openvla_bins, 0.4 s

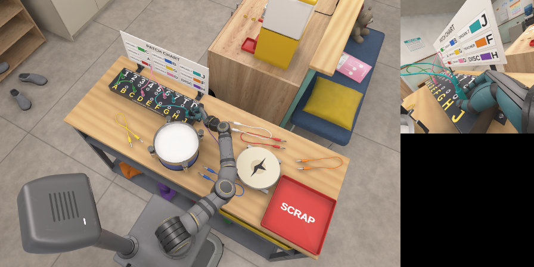R -61 -99 1381, -94 9 33, 7 -89 45, 8, tips 14 24 104, 13 55 105, 6 36 57. Base. Camera 1259, 0 -45 -89

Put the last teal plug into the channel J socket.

127 120 111 125 179 102 28 128 128 128 128 128 128 128 128 129 128 128 128
